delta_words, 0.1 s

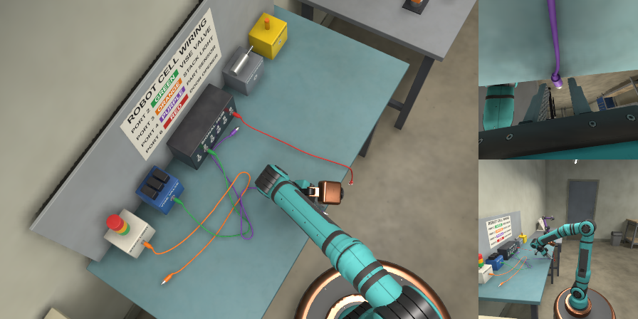R 100 1538 427, 64 74 -21, 31 0 95, 32. Camera 2381, -10 92 37, 99 10 0

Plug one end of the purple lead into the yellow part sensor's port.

R down 7 tipaway 0
